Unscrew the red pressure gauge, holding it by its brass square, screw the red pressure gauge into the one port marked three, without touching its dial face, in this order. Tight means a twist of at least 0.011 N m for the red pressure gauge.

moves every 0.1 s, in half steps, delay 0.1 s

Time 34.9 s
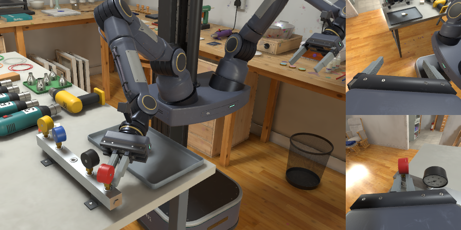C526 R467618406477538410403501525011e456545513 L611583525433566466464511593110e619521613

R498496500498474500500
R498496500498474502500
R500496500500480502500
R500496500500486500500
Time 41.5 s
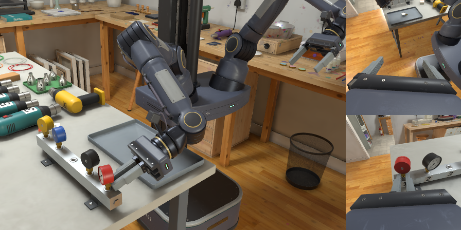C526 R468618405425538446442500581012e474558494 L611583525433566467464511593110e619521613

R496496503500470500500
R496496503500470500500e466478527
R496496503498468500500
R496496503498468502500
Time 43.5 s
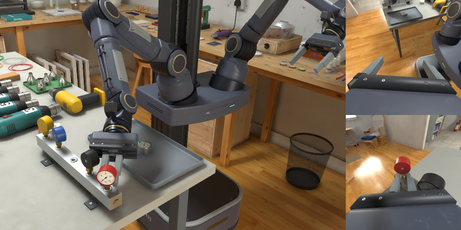C526 R467618405499537407400500501017e446548519 L611583525433566467464511593110e619521613

R501492520500502500500
R503490524500508500500
R505490521500518500500
R509494517500530500500
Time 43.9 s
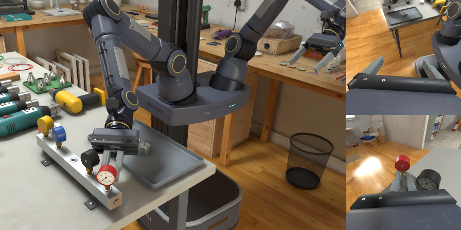C526 R467617409497538407400500503017e447545521 L610583525433566467464511593110e619521613

R511494506498546500500
R512496498498562500500
R516498496500568500500
R516500496502568500500
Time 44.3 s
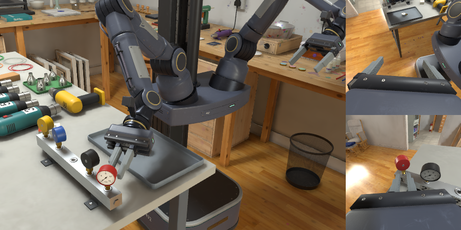C526 R469616410468537413406501534017e459543513 L611583525433566466464511593110e619521613

R513500494502570500500
R511500492500568500500e566570426
R511500490500568502500
R511500490500566500500
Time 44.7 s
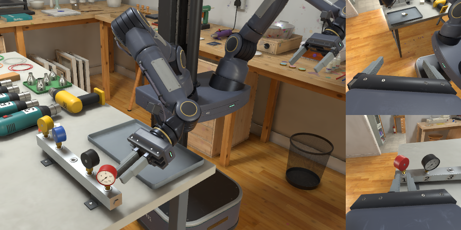C526 R472616408430537439434501575017e472553498 L611583525433566466464511593110e619521613

R507498491500558500500
R499498492500548500500
R499500492500542500500
R499498494500532502500
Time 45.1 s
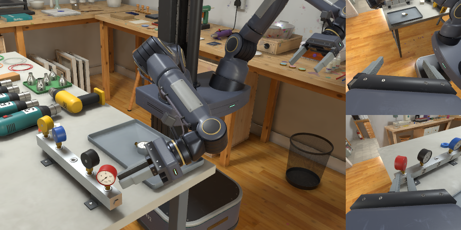C526 R473617406411538475473500596017e489570486 L611583525433566466464511593110e619521613

R499498496498526502500
R500496498498520500500
R500496502498512500500
hold
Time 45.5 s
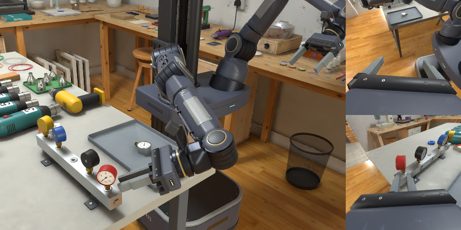C526 R473617404408538494494500600017e505585482 L611583525433566466464511593110e619521613

hold
hold
hold
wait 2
R497496505
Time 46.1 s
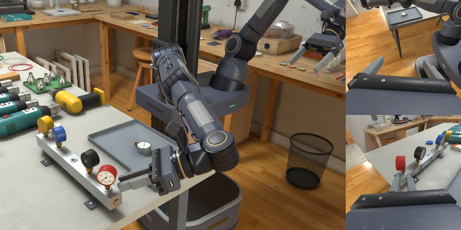C526 R473617404407537496496500600017e508588482 L611583525433566466464511593110e619521613

hold
hold
hold
R492502503
R484504502
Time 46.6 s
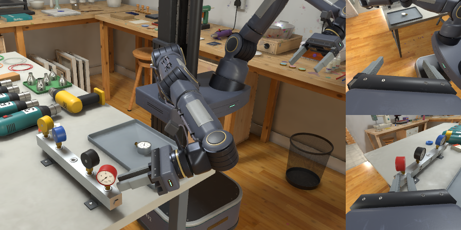C526 R473617404407537496496500600017e507587482 L611583525433566466464511593110e619521613

R480504501
R484502502
R488500504
R492500503500500500492
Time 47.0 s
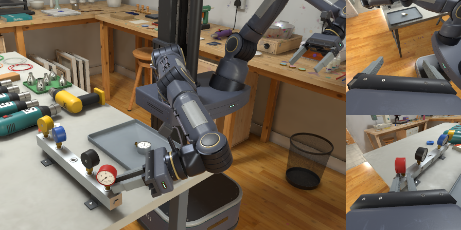C526 R469618404407537496496500600017e504587482 L611583525433566466464511593110e619521613

hold
hold
hold
R499498504500498500500
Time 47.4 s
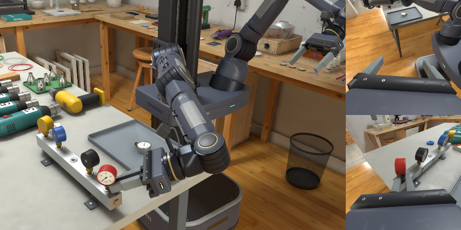C526 R468618404407537496496500600012e504587482 L611583525433566466464511593110e619521613

R499498504500496500500
R499498504500496500500
R498498502500492500500
R499498504500488500500
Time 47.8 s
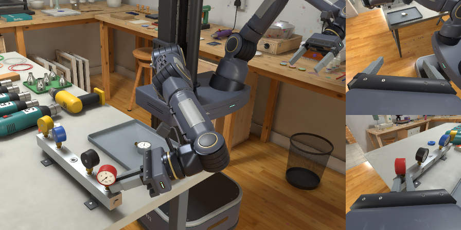C526 R468618404407537494493500600011e501585482 L611583525433566467464511593110e619521613

R499498504500484500500
R499498504500482500500
R499498504500480500500
R499498504500478500500
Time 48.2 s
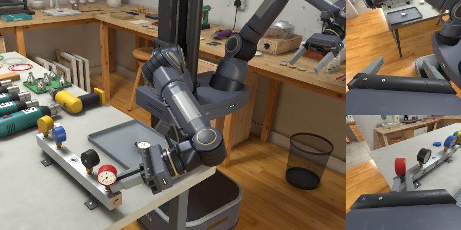C526 R468618404409537483482500598011e492576484 L611583525433566467464511593110e619521613

R499498504502474500500
R499498504502472500500
R499498504500470500500
R499498504500470500500
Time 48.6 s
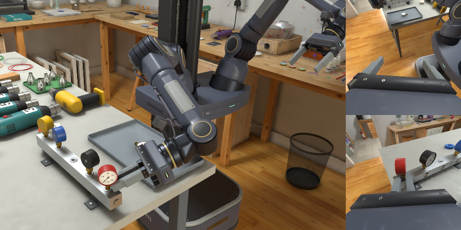C526 R468618405414537466463500593011e483567488 L611583525433566467464511593110e619521613

R499498504500470498500
R499498504500470500500
R497498505500470500500
R496498503500470500500
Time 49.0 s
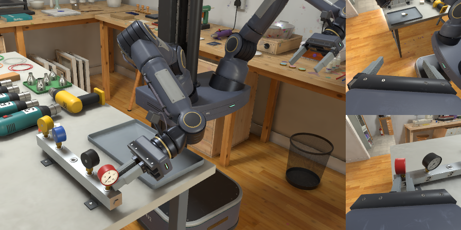C526 R468618405425537446442500581011e475558494 L611583525433566467464511593110e619521613

R496498503500470500500
R498498502500468500500
R496498503502468500500
R496498503502470500500
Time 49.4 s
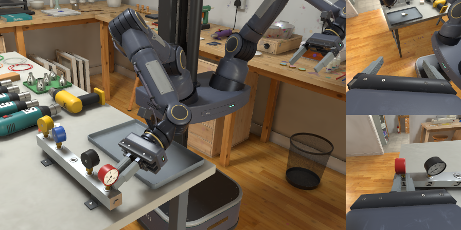C526 R468618405440537429424500565011e468551501 L611583525433566467464511593110e619521613

R496498503500470500500
R496498503500468500500
R496498503500470500500
R498498502500470500500
